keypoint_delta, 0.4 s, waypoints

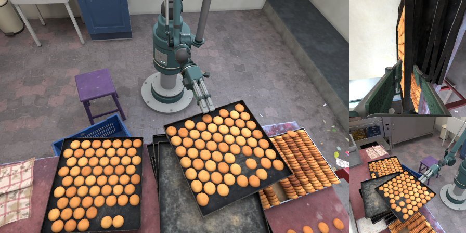R 210 799 527, 37 24 -90, -9 97 22, 37. Camera 991, 6 86 51, 100 -7 0

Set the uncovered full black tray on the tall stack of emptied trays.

R602432519490614525471589570
